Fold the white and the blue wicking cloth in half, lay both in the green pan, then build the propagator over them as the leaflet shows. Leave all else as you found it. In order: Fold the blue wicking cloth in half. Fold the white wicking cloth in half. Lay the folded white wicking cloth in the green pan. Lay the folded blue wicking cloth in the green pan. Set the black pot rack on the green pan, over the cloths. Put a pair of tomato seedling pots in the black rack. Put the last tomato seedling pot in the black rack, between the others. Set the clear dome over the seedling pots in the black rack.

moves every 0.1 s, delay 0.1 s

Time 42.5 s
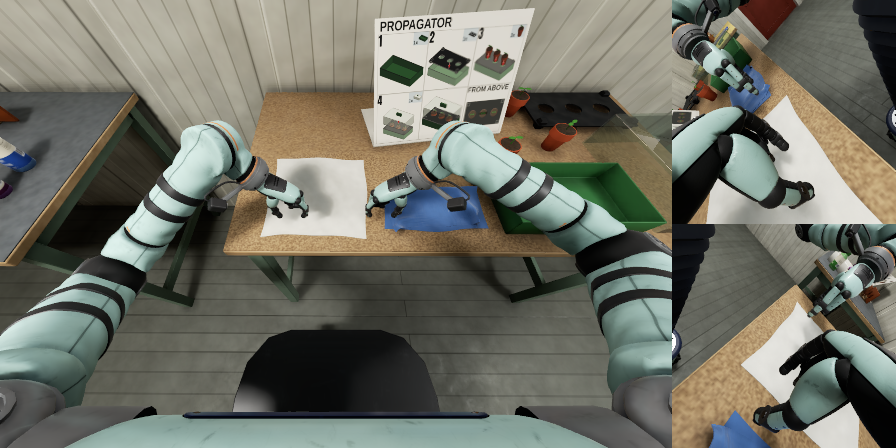C561 R517609314500600499400500502027t513512605i512567605m505537563e602580279 L466609315500600499400500501026t513488604i513434605m505464562e399594271 E500550

R468515490502502500500 L472515495
R481522494 L484522497501501500500
R493523497 L493523498
R499520498 L499520499
R500511499 L501511499
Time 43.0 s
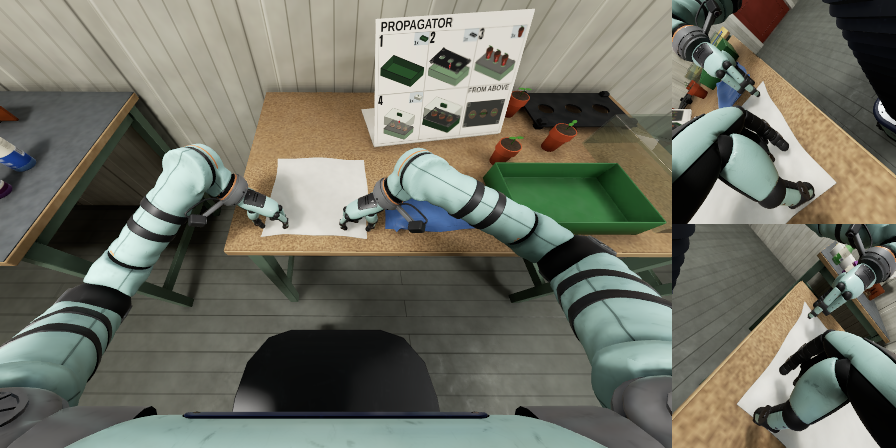C561 R510620312500600500400500503027t513512605i512567605m505537563e596588279 L460620314500600500400500503026t513488604i513434605m505464562e397600261 E500550

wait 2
Rt500501499
Ri501500500
R498500499 L502500499
R496500499 L505500499i500499501
R495500499 L506500499t500499500
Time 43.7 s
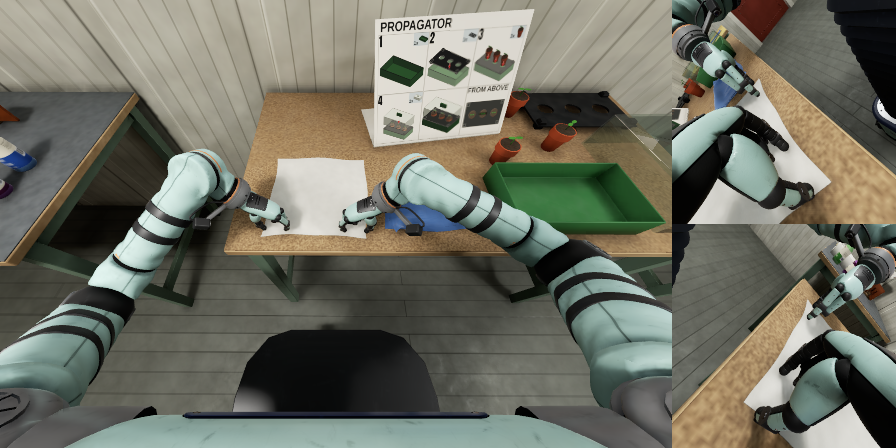C561 R509621313500600500400500503025t513512604i513564605m505537563e595589279 L461620314500600500400500503028t513490604i513436605m505464562e398600262 E500550

R495500499 L506500499
R496500499i500506501 L505500499t500496500i499494501
Rt500500501i500507501 Li499492500
Ri500508501 Lt500496500i499491500
Rt500503501i499501501 Lt500496500i499501500
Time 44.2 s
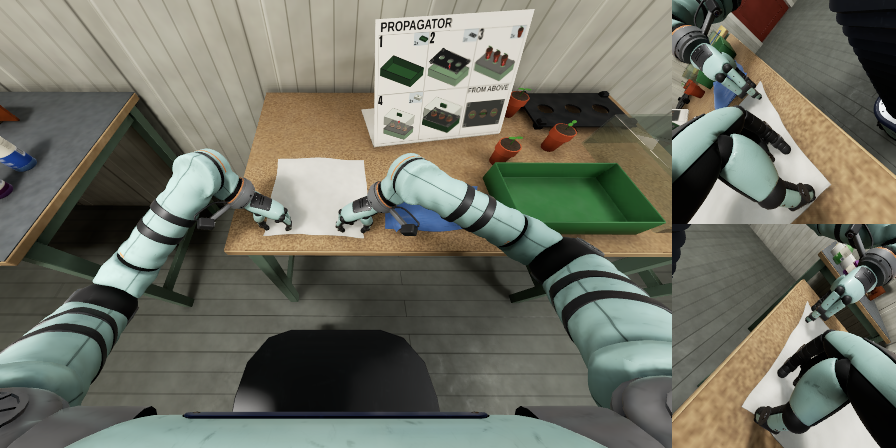C561 R507620313500600500400500503025t512512605i513562605m505537563e594589280 L462620314500600500400500503026t513489604i513436605m505464562e398600262 E500550

Rt500506500i499497500 Lt500494500i500504500
Ri499496500
Rt501506500i500494500 Li500505500
Rt500506500 Lt500494500i500505500
Rt500506500i500494500 Li500506500
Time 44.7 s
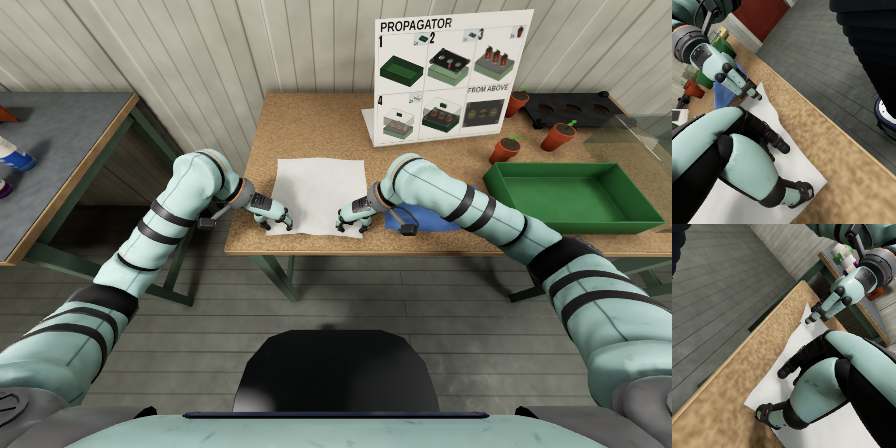C560 R507620313499600500400499503019t512517605i512561606m506537563e593589280 L463620314500600500400500503023t512487605i512437606m505464562e399600263 E500550

Rt500506499i500498499 Li500507500
Rt500506499 Lt500494500
Rt500506499 L500501500i501503499
Rt500504500i500499500 Lt501494500
Rt500503500i501500500 Lt500494499
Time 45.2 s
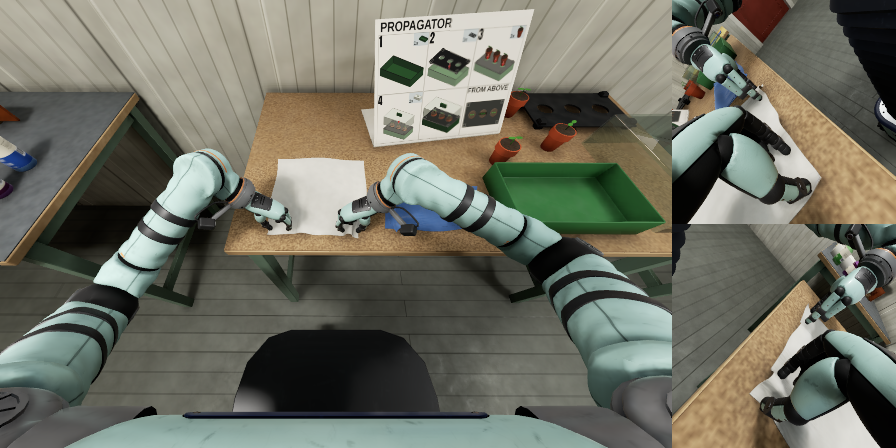C560 R507620313499600500400499503012t512524604i512561605m506537563e593589280 L463620314500600500400500503018t513483605i513439606m505464562e398600263 E500550

Rt500503500 Lt500493500i500501500
Rt500504500
Lt500494499i500504500
Rt500504500 Lt501487497i501511498m500500498
Rt500505500i499500500 Lt501482495i502515496m500500497
Rt500505500 Li502514496
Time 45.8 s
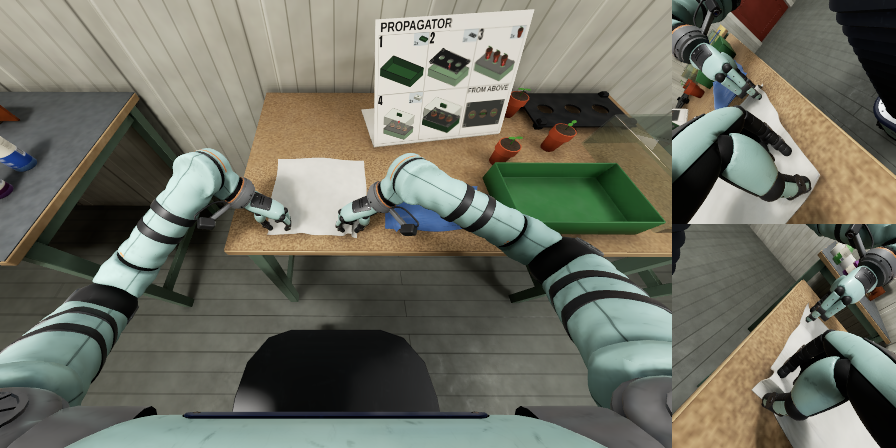C561 R507620313500600500400500503009t512527605i513562605m506537563e594589280 L462620314500600500400500503008t513476604i514448604m505464561e398600263 E500550

Rt500506499 Lm500500497
Rt500507499 Lm500500497
Rt500507499 Lt500494498i500504499
Rt500507499 Lt500493498m500500497
Rt500506499 Li500505499
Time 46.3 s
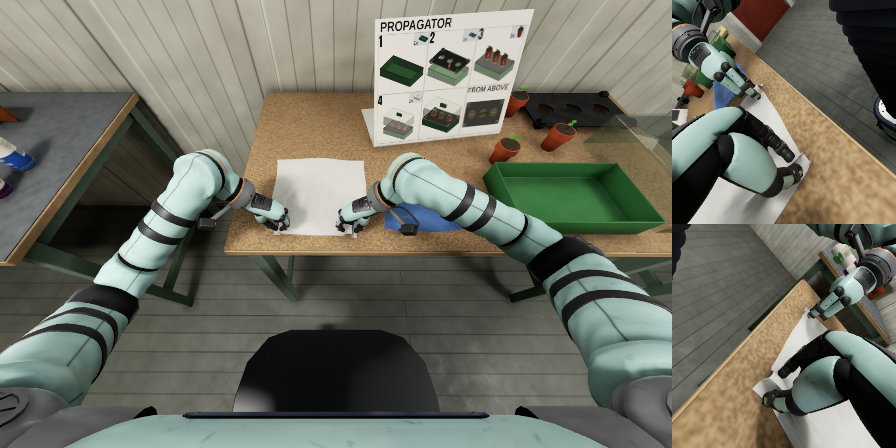C561 R507620313500600500400500503008t513529606i512562605m506537563e593589280 L462621314500600500400500503000t513468602i514453603m505464557e398601262 E500550

Rt501509497i501494499m500500499 Lt501492498m500500498
Rt501514495i501489498m500500497 Li501506498m500500498
Rt502518493i502486497 Lt501492498
Rt501513495m500500497 Li501507498m500499498
Rt501506498m500500497
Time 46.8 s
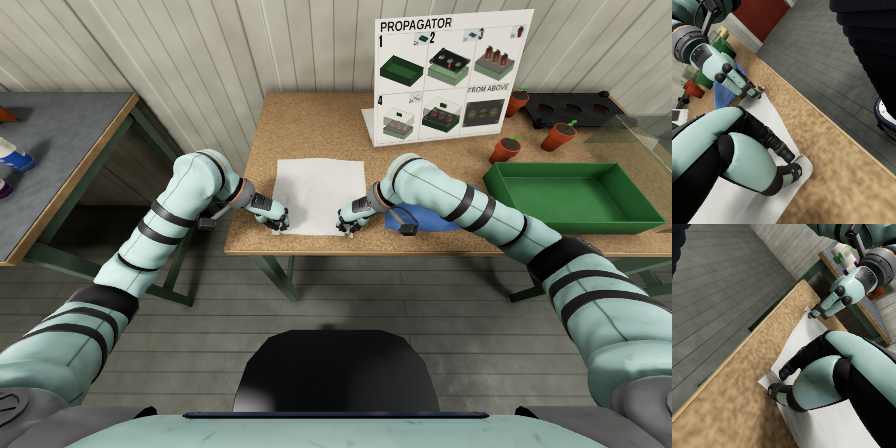C561 R507621313500600500400500503000t514541601i513556604m506537560e593589280 L463620314500600500400500503000t513467603i514453603m505463554e399600262 E500550

R502500499
Rm500500497 Lt501491497i501508497
Rt500506498i501491498
R501498499m500500497 L500498499
R502487496499500500500e501496503 L501487495499500501500e499496505
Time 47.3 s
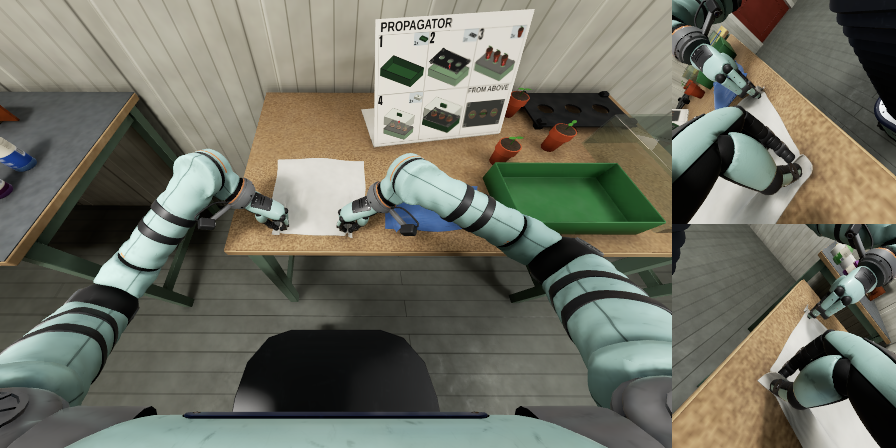C561 R507620313500600500400500503000t513542602i513555604m506537556e594589280 L463620314500600500400500503000t513467603i514453604m505463553e398600262 E500550

R502474492497500500500t501507497i502490497m500500498e502489507 L501474491497499501500
R501464490497499500500m500501498 L501464489497499500500
R500458488497498500500 L502459487497499500500
R500456487496498500500i501490497 L502457485496499500500
R501456487495499500500 L502456485495499500500e489472516
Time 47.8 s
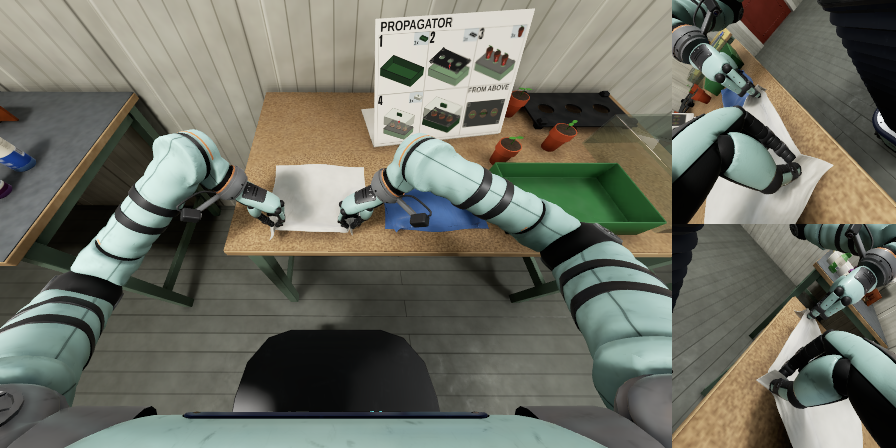C561 R508604308500600495400500501000t514542602i514554604m506538553e596578286 L463604308499600496400500501000t513466603i514453604m505463553e392589269 E500550

R501455486495499500500 L502455484495499500500e490471515
R501454484495499500500 L502454482495499500500e490468514
R500454480495499500500 L501453479495499499500e490465513
R500452478495499500500 L500451477494500499500e491463512
R500452477494500500500 L500451477494500500500e493463511
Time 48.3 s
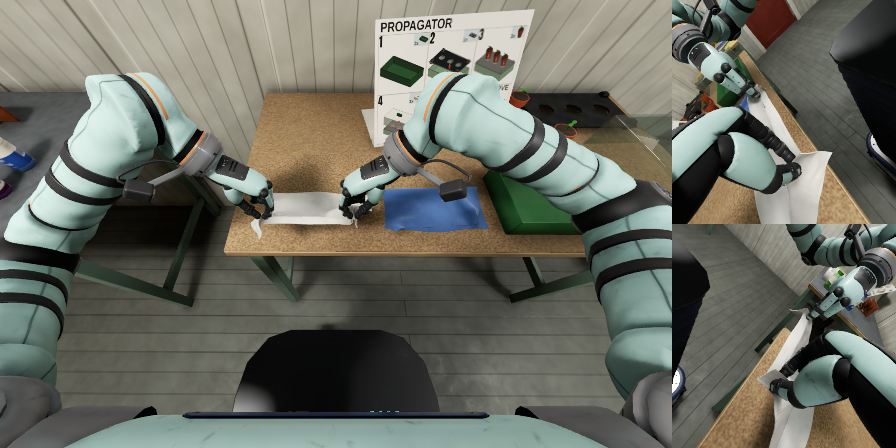C561 R508579298500599487400500500000t514542602i513554604m506538553e597559292 L464579298500599487400500499000t513466603i514453604m505463553e386570276 E500550

R500453477494500500500 L501453477494500500500
R501461481495500500500 L501461480495500499500
R501474486496500501500 L500473486496500499500
R500497492 L500496492
R500520497 L500519497
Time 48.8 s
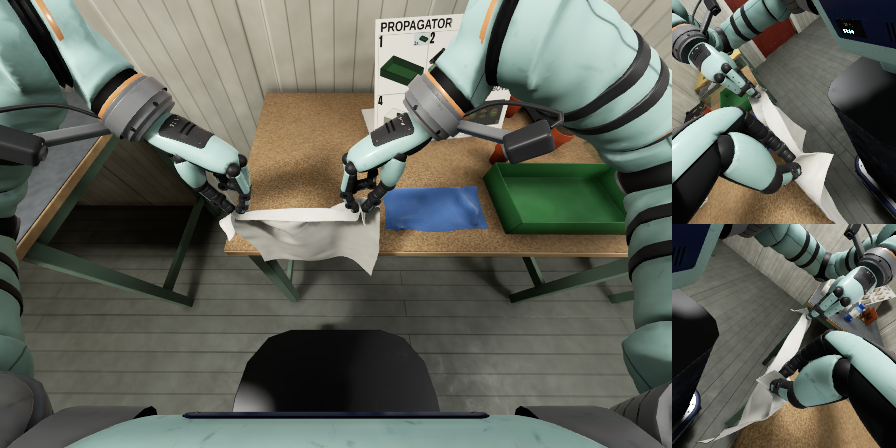C561 R508560289500598479400500500000t514542602i513554604m506538553e598548294 L464560288500598479400500499000t513466603i514453604m505463553e384557278 E500550

R500537499e501532496 L500536500e501532491
R500545501e501539493 L501545501e503539488
R500547505e501538491 L501547505e505538487
R500543512e499534490 L500543512e507534488
R501533524e495525494 L500532524e512525497
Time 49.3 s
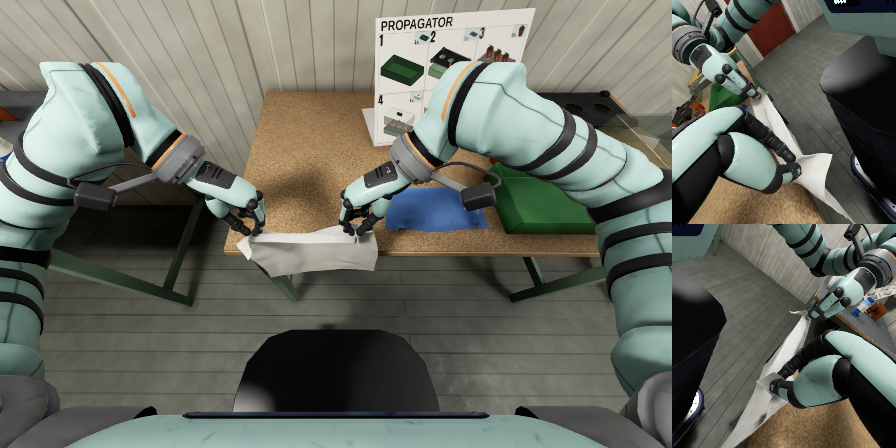C561 R508582290499598478400499500000t514542602i513554604m506538553e598566289 L464582290501598478400501499000t513466603i514453604m505463553e385576271 E500550

R501521535e492514500 L501521535501500501500e515514507
R501511542502500500500e488506505 L501511542e517505515
R501504545 L500504545502500500500e518499518
R500501544 L500501544e519496519
R500500544502500500500 L500500544502500500500e520495521
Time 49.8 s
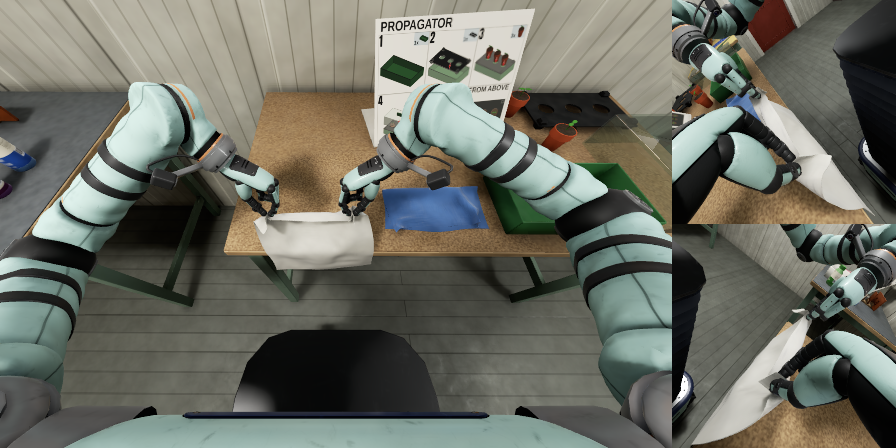C561 R508592314499598478400499500000t514542602i513554604m506538553e592570292 L464592314500598478400500500000t513466603i514453604m505463553e394579279 E500550

R500501544504500499500 L500500544504500500500e522495521
R500502544505500500500 L501501544505500500500e523496519
R500502544506500500500 L501502544506499501500e525496518
R501503543507501500500 L501503543508499501500
R500503543508501500500 L500504543509500500500
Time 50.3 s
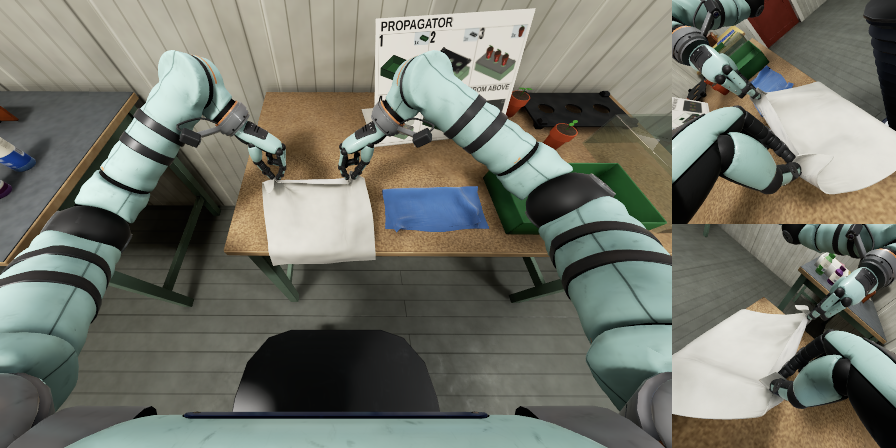C561 R508594337500599485400500499000t514542602i513554604m506538553e581568297 L464594336500599485400500500000t513466603i514453604m505463553e406577288 E500550

R500504541509500500500 L500504541508500500500
R500503534508500500500 L501502535507500500500
R500500525506500500500 L501500526506499500500
R500498514 L501498513504499500500
L500496503503500500500
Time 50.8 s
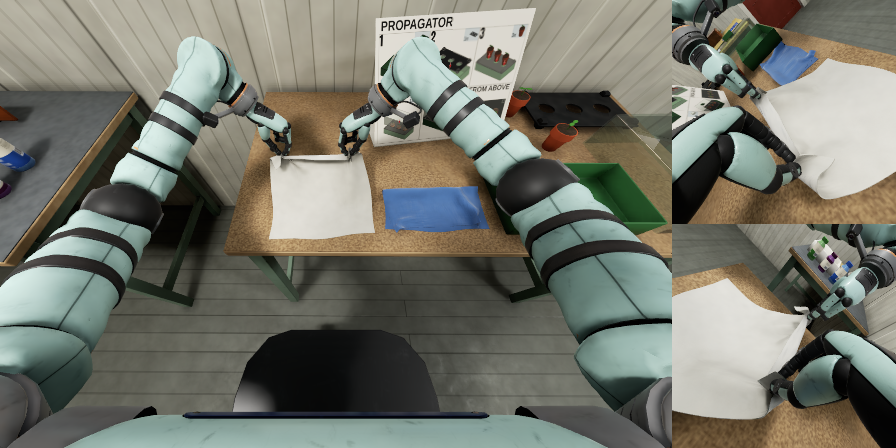C561 R508597356500600496400500499000t514542602i513554604m506538553e570565300 L464597355500600495400500500000t513466603i514453604m505463553e416573294 E500550

hold
R501498498501501500500
hold
hold
hold
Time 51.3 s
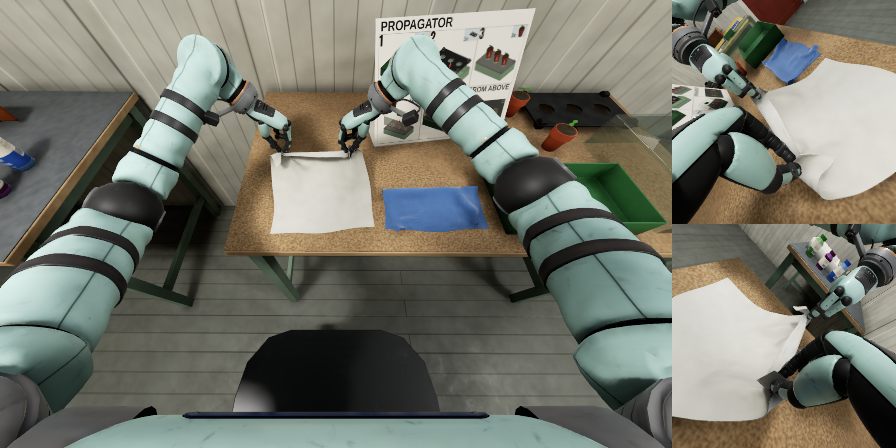C561 R508597356500600497400500500000t514542602i513554604m506538553e571566300 L464597355500600497400500500000t513466603i514453604m505463553e416573294 E500550

hold
R502498487501499500500 L503499486500499500500
R505499475 L506500473
R506501466500498500500 L506502464500499500500
R506504461 L507504459500499500500e484521481
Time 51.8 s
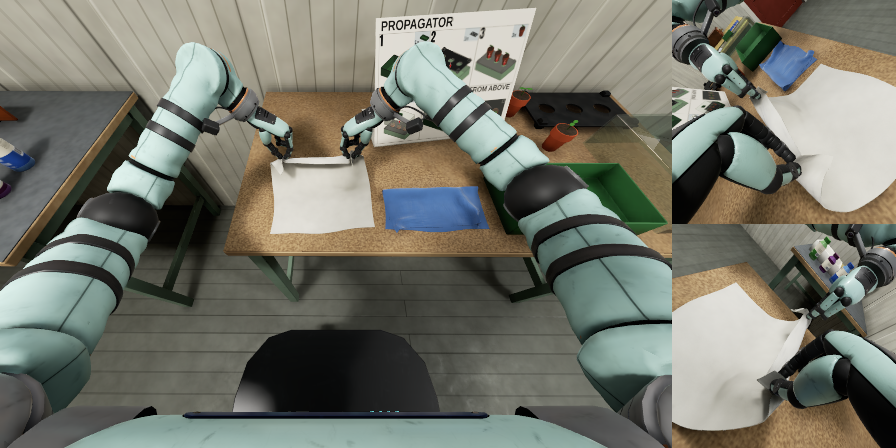C561 R510598345500600498400500498000t514542602i513554604m506538553e579569297 L466598344500600498400500498000t513466603i514453604m505463553e410579289 E500550

R505509461 L505509458500499500500e486522479
R504513462499499500500 L504514460e487521478
R502517463 L502518463e488520478
R501520466 L501520466e490520478
R501521470 L501520470e494519479
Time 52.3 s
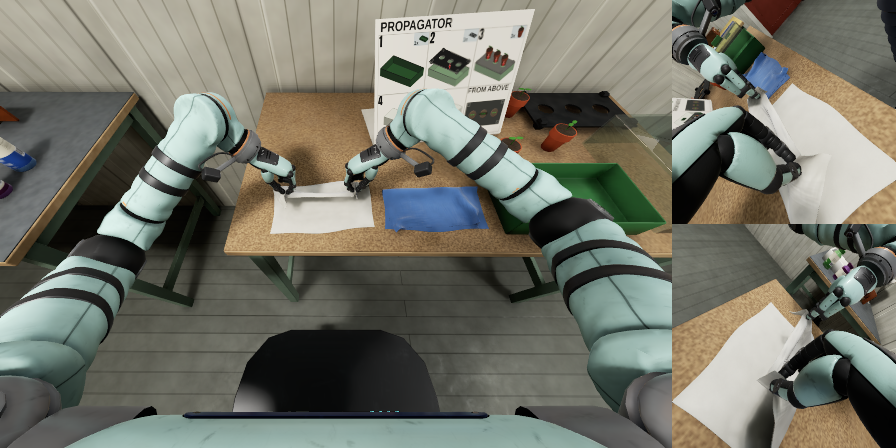C561 R511607326500600498400500497000t514542602i513554604m506538553e590578289 L468608324500600498400500497000t513466603i514453604m505463553e402590277 E500550

R501520474 L500520473499500500500e496518479
R500519477 L501520477
R499518481 L502518481
R498514488 L502514488
R497510493 L503510494
